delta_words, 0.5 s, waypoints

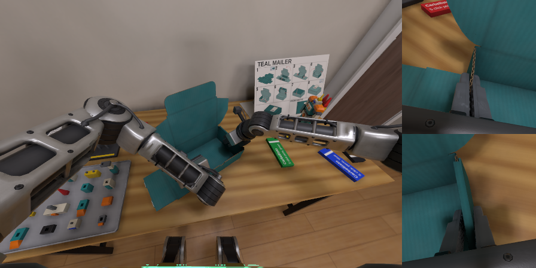R 118 461 379, -29 86 41, 82 1 57, 15. L -77 451 272, -49 50 72, 83 -1 56, 2. Base. Head 0 48. Camera 1263, 0 74 67, 100 0 0

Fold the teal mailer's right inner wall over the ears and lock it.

R up 2 away 8 tipright 1 close 5 L left 2 down 4 tipaway 1 tipleft 1 close 2 B500500500
